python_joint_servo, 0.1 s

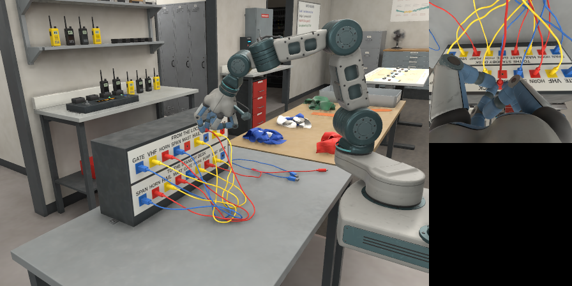R joints 37 -73 9 102 25 41 -28, 628 74 258, 51 -2 -86, 63 69 36, 22, tips 0 -25 127, -23 0 98, 0 17 155, -18 0 156. Torso joints 585. Base. Camera -8 963 571, 54 -78 -31, -83 -56 -2
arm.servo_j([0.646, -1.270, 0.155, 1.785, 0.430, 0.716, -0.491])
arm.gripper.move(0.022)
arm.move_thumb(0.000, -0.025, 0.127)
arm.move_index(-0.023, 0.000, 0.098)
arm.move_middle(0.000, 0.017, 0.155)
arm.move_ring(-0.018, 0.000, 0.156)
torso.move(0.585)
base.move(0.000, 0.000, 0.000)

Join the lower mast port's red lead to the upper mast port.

arm.servo_j([0.649, -1.238, 0.177, 1.752, 0.382, 0.714, -0.516])
arm.gripper.move(0.007)
arm.move_middle(0.000, -0.003, 0.144)
arm.move_ring(0.002, 0.000, 0.145)
